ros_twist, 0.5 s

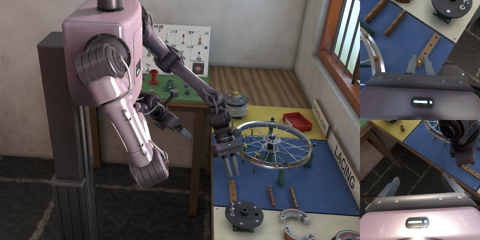R 259 158 171, 49 44 -75, 67 -74 0, 110. L 475 63 52, 30 -52 -80, -87 -50 0, 17. Base. Camera 314 -1125 952, -3 87 -50, 100 6 4

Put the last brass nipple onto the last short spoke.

right_twist: {linear: {x: 0.000, y: 0.000, z: 0.000}, angular: {x: 0.00, y: 0.00, z: 0.00}}
right_gripper: {position: 0.110}
left_twist: {linear: {x: 0.002, y: 0.000, z: -0.017}, angular: {x: 0.00, y: 0.00, z: 0.00}}
left_gripper: {position: 0.017}
cmd_vel: {linear: {x: 0.000, y: 0.000}, angular: {z: 0.000}}
